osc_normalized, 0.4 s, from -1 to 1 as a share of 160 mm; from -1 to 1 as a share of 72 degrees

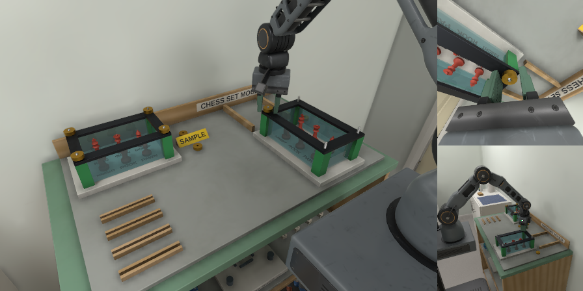R 545 -64 122, 0 1 -100, 69 72 1, 34. Base. Camera 11 418 495, 70 -41 -58, -52 -85 -1

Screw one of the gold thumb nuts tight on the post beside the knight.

[-0.006, -0.005, -0.003, 0.000, 0.000, 0.002, 0.48, 0.000, 0.000, 0.000]
